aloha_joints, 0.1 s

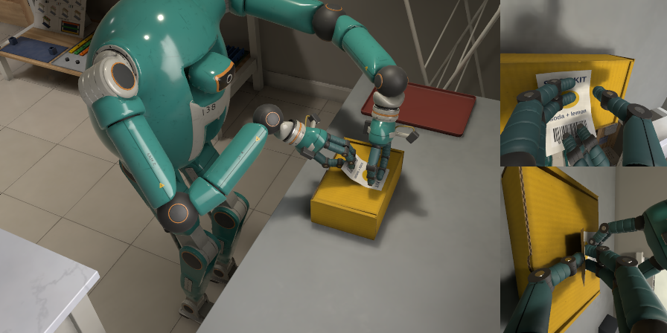R joints 46 27 -42 118 10 -77 55, 519 -11 915, 75 32 -58, 61 3 79, 0, tips 0 -7 144, 12 7 146, -12 6 146. L joints 88 27 -63 57 -89 74 -43, 587 -22 903, 2 -37 -93, 3 -93 37, 24, tips 0 22 145, 12 -20 146, -12 -18 146. Torso joints 470. Base. Camera 836 -963 1835, -39 62 -68, 88 47 -8
[1.529, 0.463, -1.101, 0.998, -1.546, 1.289, -0.757, 0.19, 0.000, 0.022, 0.145, 0.012, -0.020, 0.146, -0.012, -0.018, 0.146, 0.799, 0.479, -0.735, 2.067, 0.181, -1.345, 0.966, 0.00, 0.000, -0.007, 0.144, 0.012, 0.007, 0.146, -0.012, 0.006, 0.146, 0.470, 0.000, 0.000, 0.000]

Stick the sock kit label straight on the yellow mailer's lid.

[1.523, 0.459, -1.104, 0.994, -1.548, 1.285, -0.760, 0.25, 0.000, 0.022, 0.145, 0.012, -0.025, 0.149, -0.012, -0.030, 0.149, 0.803, 0.479, -0.733, 2.070, 0.183, -1.348, 0.965, 0.00, 0.000, 0.001, 0.141, 0.012, 0.000, 0.143, -0.012, 0.000, 0.143, 0.470, 0.000, 0.000, 0.000]
